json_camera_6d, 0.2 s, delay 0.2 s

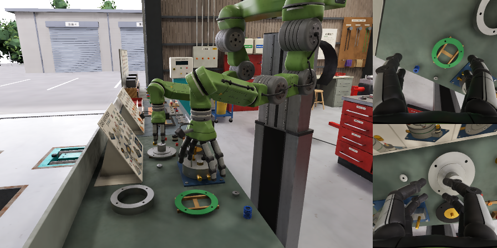R -132 76 1244, 2 96 27, -4 -27 96, 32, tips 18 -24 147, 18 24 147, -18 23 147, -18 -24 146. L 44 128 767, 1 96 28, -62 -21 75, 126, tips 18 74 147, 18 -74 147, -18 -74 147, -18 74 147. Base. Camera 519, -1 -96 -28
{"right": {"position": [-0.132, 0.076, 1.244], "rotation": [-0.999, 0.029, -0.032, -0.039, -0.274, 0.961], "gripper": 0.032, "thumb": [0.018, -0.024, 0.147], "index": [0.018, 0.024, 0.147], "middle": [-0.018, 0.023, 0.147], "ring": [-0.018, -0.024, 0.146]}, "left": {"position": [0.044, 0.128, 0.767], "rotation": [-0.784, 0.182, -0.594, -0.621, -0.214, 0.754], "gripper": 0.126, "thumb": [0.018, 0.074, 0.147], "index": [0.018, -0.074, 0.147], "middle": [-0.018, -0.074, 0.147], "ring": [-0.018, 0.074, 0.147]}, "base": [0.000, 0.000, 0.000]}

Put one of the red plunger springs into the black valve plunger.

{"right": {"position": [-0.133, 0.076, 1.245], "rotation": [-0.999, 0.028, -0.032, -0.039, -0.274, 0.961], "gripper": 0.032, "thumb": [0.018, -0.023, 0.146], "index": [0.018, 0.024, 0.147], "middle": [-0.018, 0.024, 0.147], "ring": [-0.018, -0.024, 0.147]}, "left": {"position": [0.043, 0.127, 0.768], "rotation": [-0.784, 0.184, -0.593, -0.621, -0.212, 0.755], "gripper": 0.126, "thumb": [0.018, 0.074, 0.147], "index": [0.018, -0.074, 0.147], "middle": [-0.018, -0.074, 0.147], "ring": [-0.018, 0.074, 0.147]}, "base": [-0.043, 0.034, 0.000]}
